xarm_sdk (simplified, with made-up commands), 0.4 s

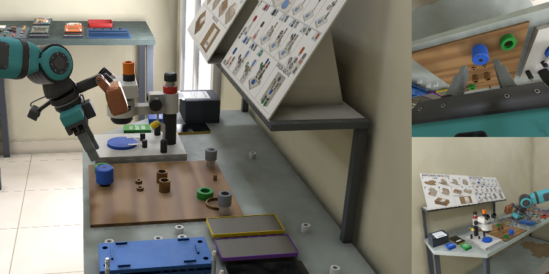R 493 53 97, 38 -14 -91, 33 94 0, 51. Camera 51 -1216 637, 47 81 -35, 87 -49 4
arm.set_servo_cartesian([492.6, 53.4, 96.9, 180.0, 24.1, 160.4])
arm.set_gripper_position(395)

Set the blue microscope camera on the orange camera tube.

arm.set_servo_cartesian([495.3, 51.0, 84.9, 180.2, 23.8, 161.6])
